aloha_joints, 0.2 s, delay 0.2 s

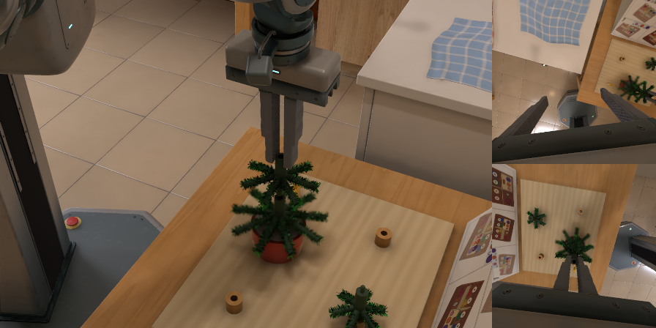R joints -29 132 25 123 -62 59 -21, 487 -338 191, 3 6 -100, -91 40 0, 15. L joints 115 9 -89 82 -67 98 -106, 581 -36 330, 0 0 -100, 0 -100 0, 128. Torso joints 635. Base. Camera 481 -979 726, -5 75 -65, 100 6 0
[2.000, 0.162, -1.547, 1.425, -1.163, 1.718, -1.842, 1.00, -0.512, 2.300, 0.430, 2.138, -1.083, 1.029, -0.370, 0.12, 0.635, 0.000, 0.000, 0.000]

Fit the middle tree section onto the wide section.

[2.000, 0.162, -1.547, 1.425, -1.163, 1.718, -1.842, 1.00, -0.522, 2.302, 0.428, 2.138, -1.090, 1.020, -0.367, 0.00, 0.635, 0.000, 0.000, 0.000]
